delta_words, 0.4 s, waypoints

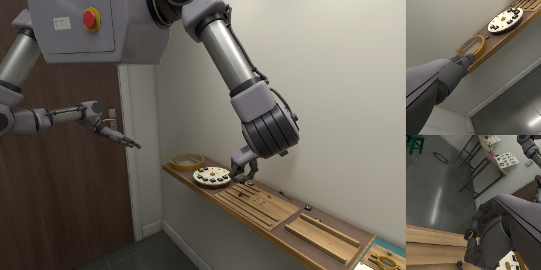R 131 373 709, -9 99 11, -97 -6 -23, 5, tips 15 31 108, 22 58 109, 5 44 63, -12 42 56, -28 40 51. L -378 358 923, 0 100 0, -83 0 -56, 29, tips 56 -104 75, 30 -143 96, 5 -153 102, -20 -145 97, -44 -123 85. Base. Camera 466, 0 28 96, 100 0 0

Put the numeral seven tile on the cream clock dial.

R right 0 close 5t501507497i499494497m500500500r500500500l500500500 L right 0 close 1t500500500i500500500m500500500r500500500l500500500 B521536500
